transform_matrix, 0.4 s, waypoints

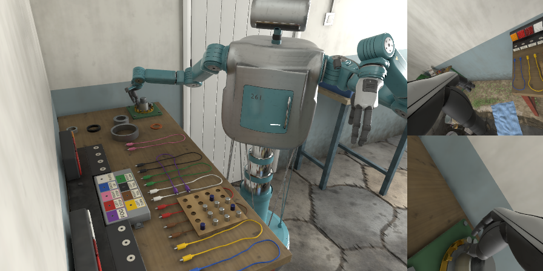R -112 -748 906, -16 7 -98, -56 -83 3, 12, tips 15 28 125, 15 66 126, 7 43 69. L 489 265 1215, 0 0 -100, -100 0 0, 96, tips 15 12 123, 21 -106 124, 4 -106 125. Base. Camera 1286 83 1578, -84 -25 -49, -30 95 3
right matrix: 0.812 -0.561 -0.161 -0.112 -0.557 -0.827 0.073 -0.748 -0.174 0.031 -0.984 0.906; gripper: 0.012; thumb: 0.015 0.028 0.125; index: 0.015 0.066 0.126; middle: 0.007 0.043 0.069
left matrix: 0.000 -1.000 0.000 0.489 -1.000 0.000 0.000 0.265 0.000 0.000 -1.000 1.215; gripper: 0.096; thumb: 0.015 0.012 0.123; index: 0.021 -0.106 0.124; middle: 0.004 -0.106 0.125
base: 0.000 0.000 0.000

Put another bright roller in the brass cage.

right matrix: 0.958 -0.223 -0.179 0.027 -0.224 -0.975 0.013 -0.691 -0.178 0.028 -0.984 0.916; thumb: 0.016 0.028 0.124; index: 0.015 0.066 0.125; middle: 0.006 0.043 0.074
